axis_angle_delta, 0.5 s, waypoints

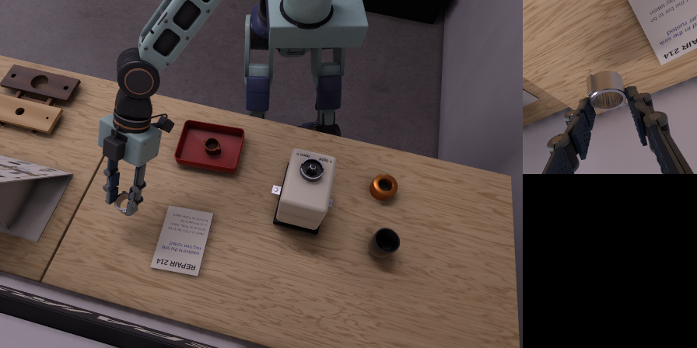R 582 -439 124, 48 -30 -83, 52 85 -1, 40. Base. Camera 854 -179 820, -42 4 -91, 4 100 3

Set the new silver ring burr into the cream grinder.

position: -2.0 18.9 7.3; rotation: 0.01 0.01 1.00 35.2; gripper: 3.0
base: 0.0 0.0 0.0
